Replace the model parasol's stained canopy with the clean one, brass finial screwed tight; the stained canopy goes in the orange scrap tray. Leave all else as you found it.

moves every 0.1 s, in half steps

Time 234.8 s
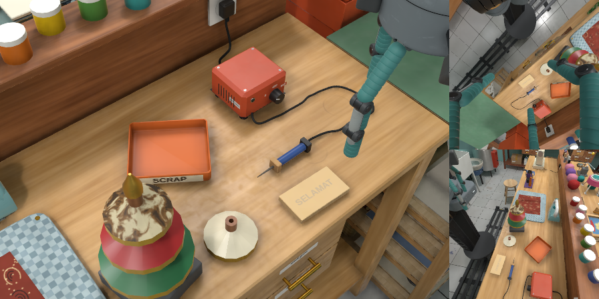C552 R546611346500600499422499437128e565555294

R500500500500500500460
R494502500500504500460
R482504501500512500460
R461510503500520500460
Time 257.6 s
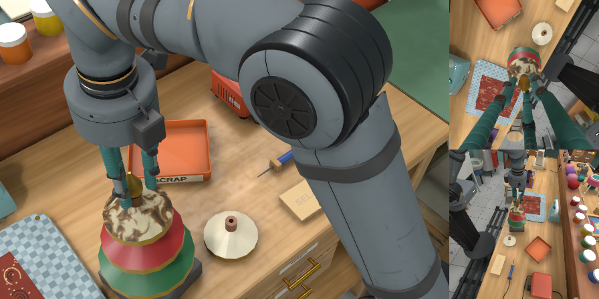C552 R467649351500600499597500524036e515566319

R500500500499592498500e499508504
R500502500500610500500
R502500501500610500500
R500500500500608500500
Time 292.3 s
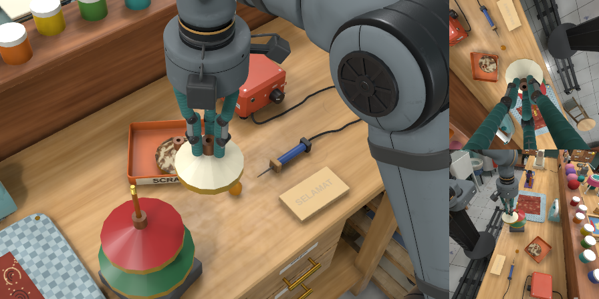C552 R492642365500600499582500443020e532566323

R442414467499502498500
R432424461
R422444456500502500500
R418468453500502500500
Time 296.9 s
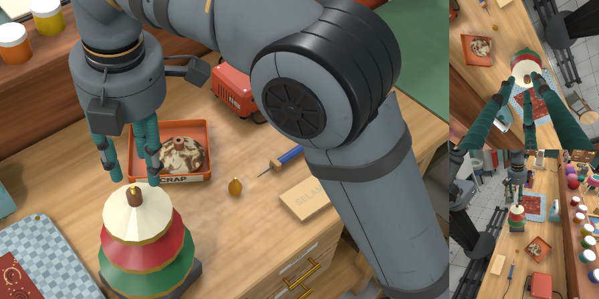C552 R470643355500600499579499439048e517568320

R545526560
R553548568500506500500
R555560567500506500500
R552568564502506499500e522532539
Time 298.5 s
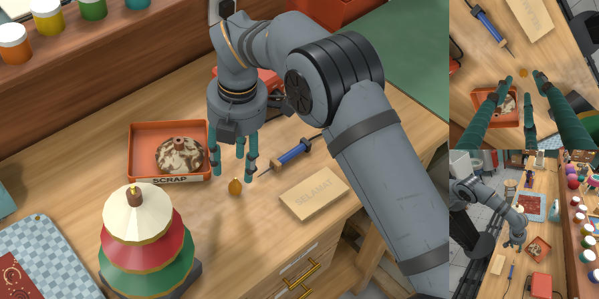C552 R504702398501600498569498428054e528600353

R501520504
R500508500
R500502500
hold
hold
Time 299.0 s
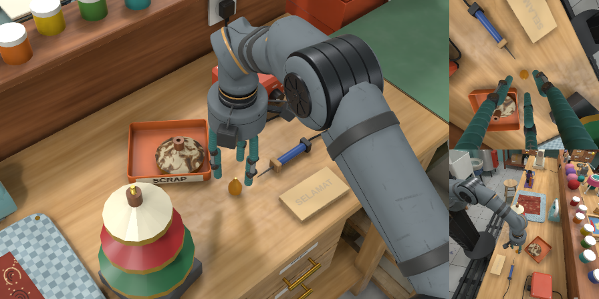C552 R504703398501600499569499428054e528602354

R500510500500500500485
R500522500
R500538500
R498550501
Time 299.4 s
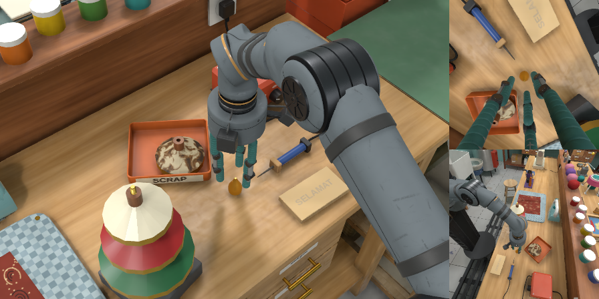C552 R504708398501600498569498428040e528604355

R500552500
R500542500502500501500
R500528500
R500518500
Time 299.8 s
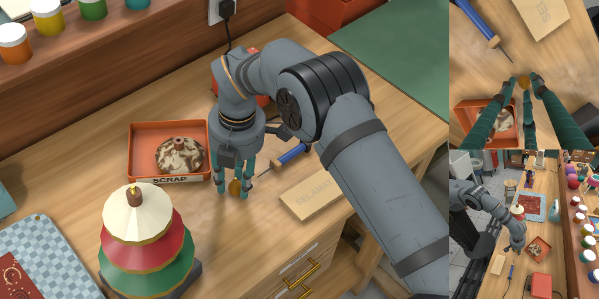C552 R504717398500600499569499428039e527610356

R500510500
hold
hold
R500498500500500500480
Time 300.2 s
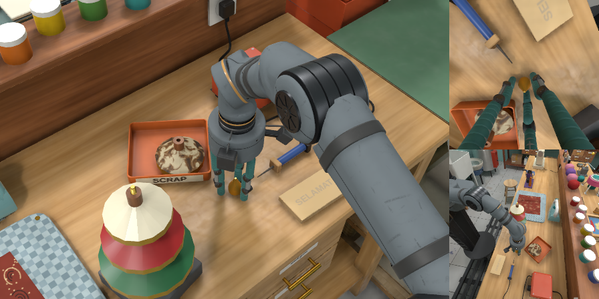C552 R504718398500600499569499428039e527611356

hold
hold
hold
hold
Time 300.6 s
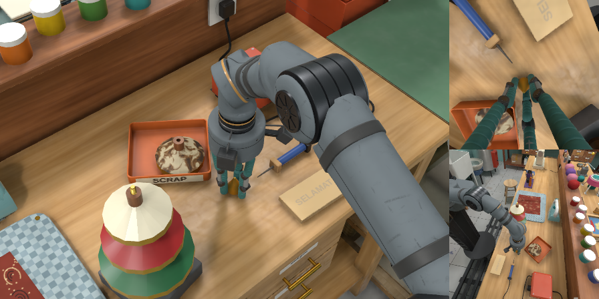C552 R504718399500600499569499428027e527611356

hold
hold
R500500500500500500490
hold
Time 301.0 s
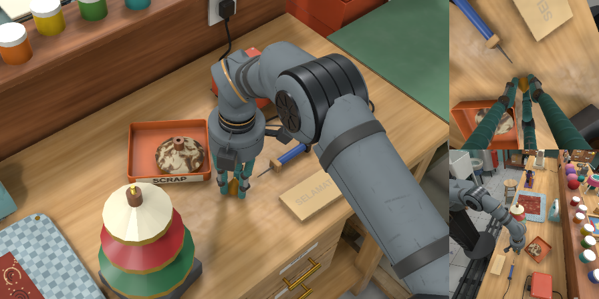C552 R504718399500600499569499428026e527611356

hold
hold
hold
R500488500
R500470500500498500500
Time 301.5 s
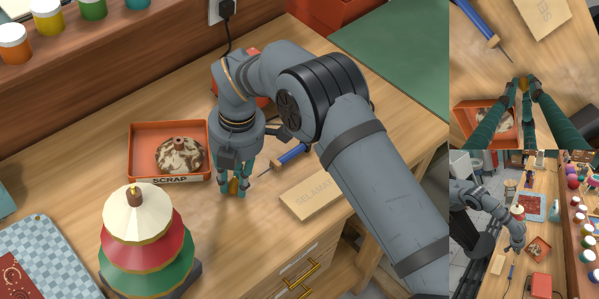C552 R504717399500600500569499428026e527610356

R499444498500492500500
R498420494500490500500
R492402488499488498500
R487396483498486499500
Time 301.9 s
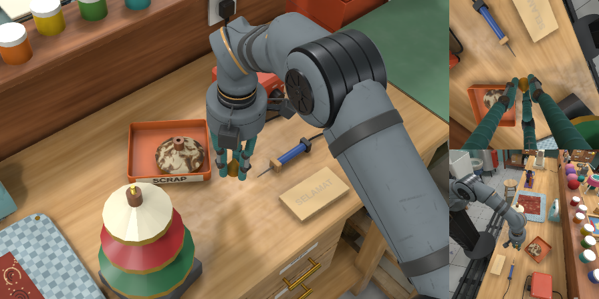C552 R503699397500600500575500434026e528599352

R478396473498484499500e497440468
R474400468498482499500e498446463
R469404459499480498500e494448458
R464406454498480501500
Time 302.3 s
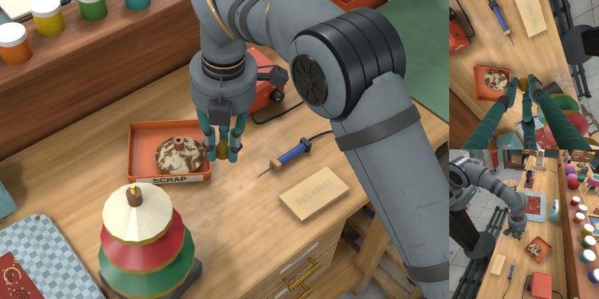C552 R497677390500600500583500445026e528586344

R460412447498480501500
R454418443498480499500
R450422437498480499500
R448426436498482499500
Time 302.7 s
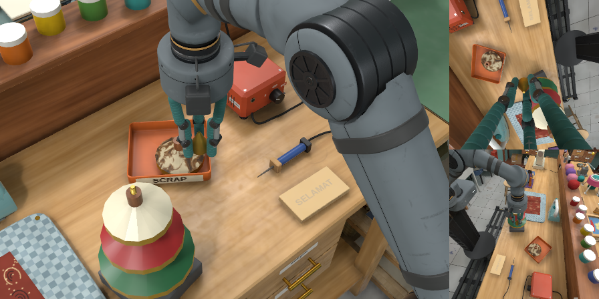C552 R487659377500600500590500457026e526576334

R444432431499482498500
R442438430500480500500
R441444426498482501500
R441452426498484499500
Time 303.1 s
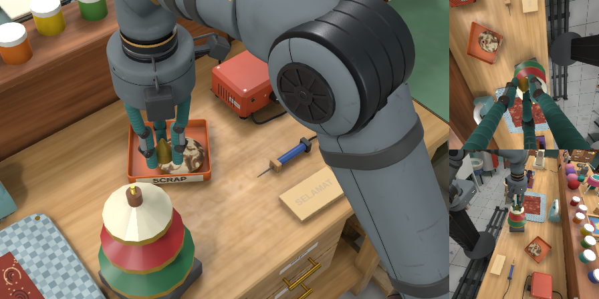C552 R475646362500600500595500470026e521569325

R447464434499484498500
R455480446498486501500
R470498463498490501500
R484508480498492501500
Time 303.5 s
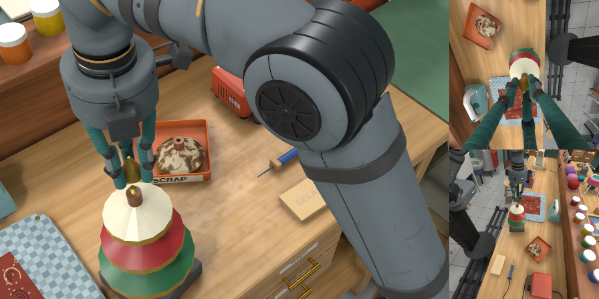C552 R467643351501600499598499479026e516567320

R493512492
R498510499
hold
hold
R502500499
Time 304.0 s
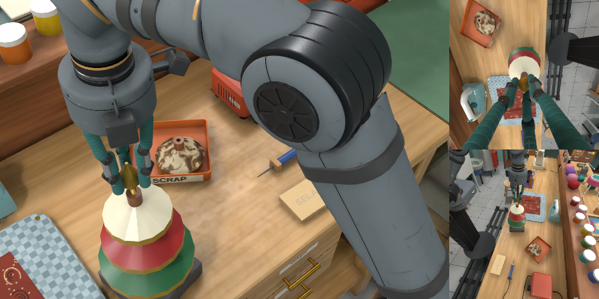C552 R467645351501600499598499480026e516568320

hold
hold
R500502500
R502508499
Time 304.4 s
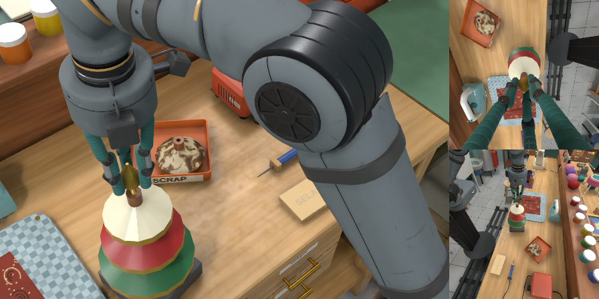C552 R467646351501600499598499480026e516568319

R501510498
R500510500
R500510500
R500512500
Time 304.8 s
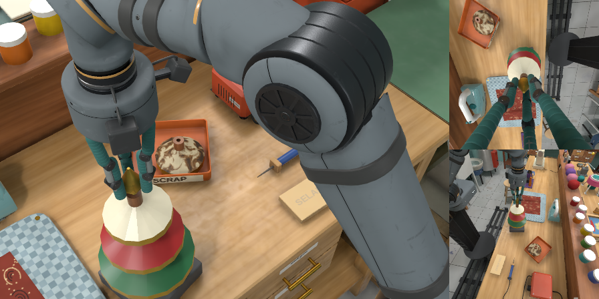C552 R467648351501600499598499480026e516568320

R500512500e504508501
R500510500e504508501
hold
hold
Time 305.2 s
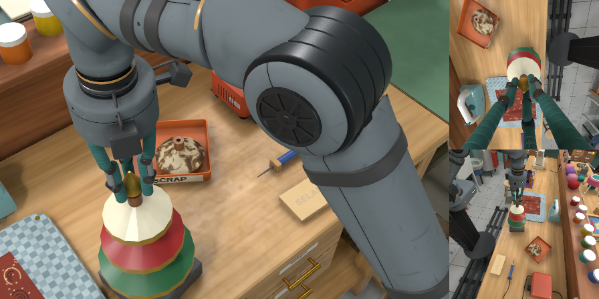C552 R467649351501600499598499480026e516569320

R500502500501544502500
R500502500501590502500
R500502500500608500500
R500502500500610500500
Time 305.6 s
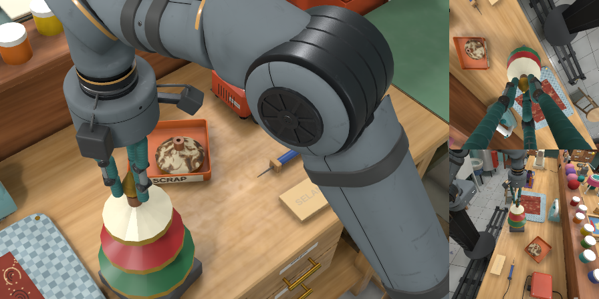C552 R467649351500600499567499426026e516569320

R500502500500610500500e502508501
R500502500500608500500
R500502500500608500500
R500502500500610500500
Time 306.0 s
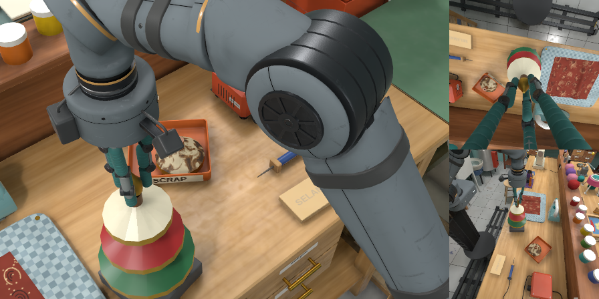C552 R467649351500600499492499400026e516570320

R500502500500610500500
R500502500500610500500
R500502500500608500500
R500502500500608500500e502508501
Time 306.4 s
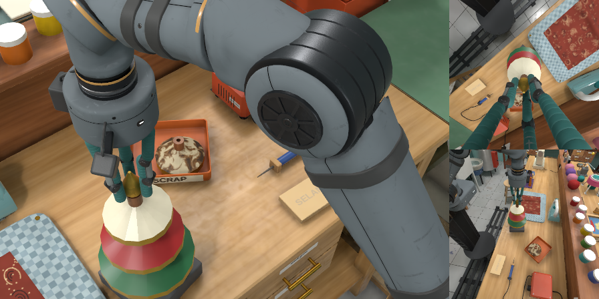C552 R467649351501600499422500438026e516570320

R500502500500610500500
R500502500500610500500
R500502500500608500500
R500502500500608500500
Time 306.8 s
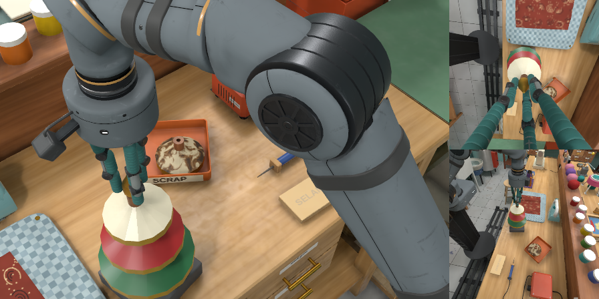C552 R467650351501600499401501515026e516571320

R500502500500608500500
R500502500500608500500e506508498
R500502500500610500500
R500502500500610500500
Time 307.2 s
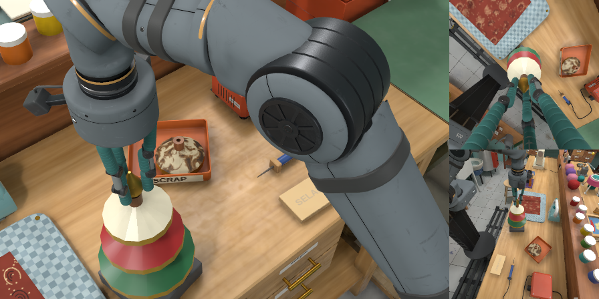C552 R467650351501600499444501583026e517572320

R500502500500608500500
R500502500500608500500
R500502500500610500500e502512501
R500502500500610500500
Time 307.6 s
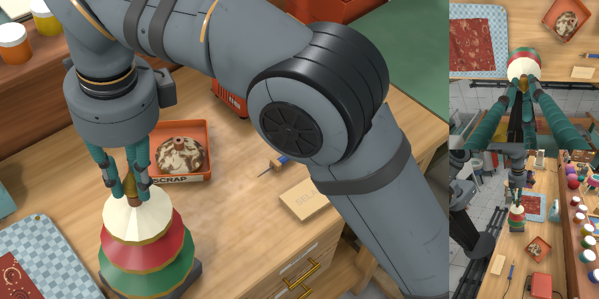C552 R467650351501600499522501598026e517573321

R500502500500608500500
R500504500500602500510
R500504500500564500500
R500502500500522500500
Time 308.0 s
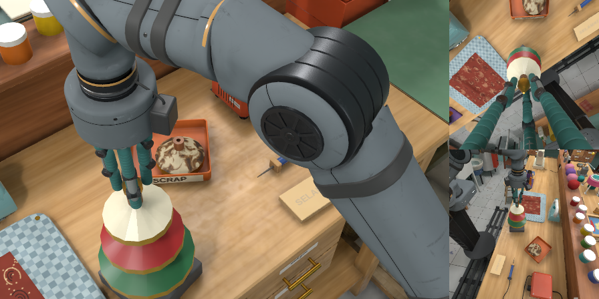C552 R467650351501600499572500569035e517574321

hold
hold
hold
R500500500500454500500
R500500500500408500500
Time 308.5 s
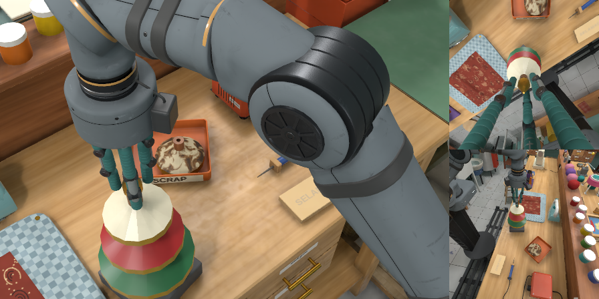C552 R467650351501600499563500578036e517574321

R498500501500392500500
R500500500500390500500
R500500500500390500500e500500500
R500500500502390499500
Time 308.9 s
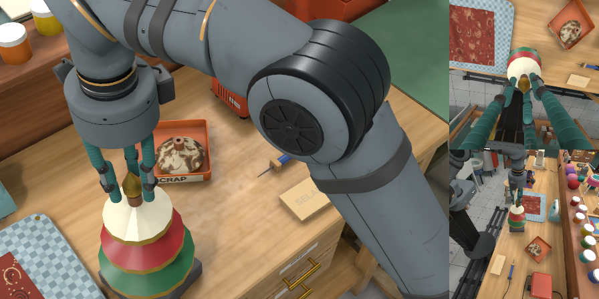C552 R467650351501600499486501599036e517573320

R500500500502390499500
R500500500500390500500
R500500500500390500500
R501500502500390500500
